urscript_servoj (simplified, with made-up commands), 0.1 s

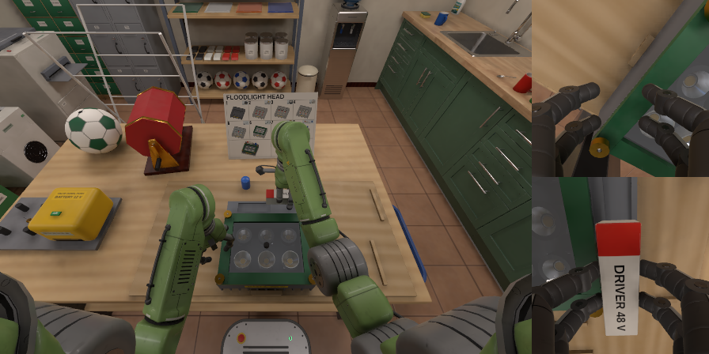R joints -18 1 60 56 105 165 123, 515 -61 173, -1 0 -100, 100 -2 0, 29, tips 18 -23 146, 18 23 146, -18 23 146, -18 -23 146. L joints -10 -58 85 85 119 148 -107, 341 154 142, 0 0 -100, 56 -83 0, 40, tips 19 28 146, 18 -28 147, -18 -28 146, -18 28 146. Torso joints 804. Base. Head 0 52. Camera 108 0 784, 62 0 -79, 0 -100 0
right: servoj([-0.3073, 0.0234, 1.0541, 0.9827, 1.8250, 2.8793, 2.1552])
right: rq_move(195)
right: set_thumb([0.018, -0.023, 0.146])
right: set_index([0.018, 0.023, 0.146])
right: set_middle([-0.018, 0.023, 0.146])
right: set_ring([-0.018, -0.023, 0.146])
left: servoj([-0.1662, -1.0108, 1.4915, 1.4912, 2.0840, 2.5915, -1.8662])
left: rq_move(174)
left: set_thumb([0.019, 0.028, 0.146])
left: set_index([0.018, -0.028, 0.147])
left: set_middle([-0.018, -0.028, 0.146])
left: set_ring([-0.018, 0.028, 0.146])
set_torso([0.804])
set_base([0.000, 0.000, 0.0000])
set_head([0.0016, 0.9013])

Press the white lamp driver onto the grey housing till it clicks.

right: servoj([-0.4175, 0.1581, 0.8435, 1.0570, 1.8553, 2.8438, 2.2887])
right: rq_move(225)
right: set_thumb([0.018, 0.001, 0.136])
right: set_index([0.018, -0.011, 0.130])
right: set_middle([-0.018, -0.009, 0.131])
right: set_ring([-0.018, 0.010, 0.130])
left: servoj([-0.1648, -1.0115, 1.4907, 1.4925, 2.0856, 2.5911, -1.8668])
left: rq_move(175)
set_base([0.000, 0.000, 0.0001])
